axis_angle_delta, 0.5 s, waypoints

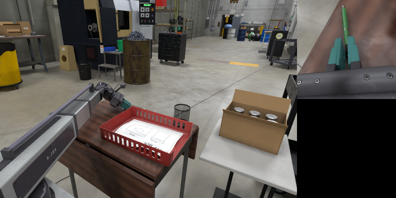R 723 152 725, 43 -70 -57, -86 -52 0, 9. Base. Camera -71 -461 1184, 80 47 -38, 51 -86 2

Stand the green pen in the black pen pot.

position: 0.0 0.0 1.6; gripper: 0.0
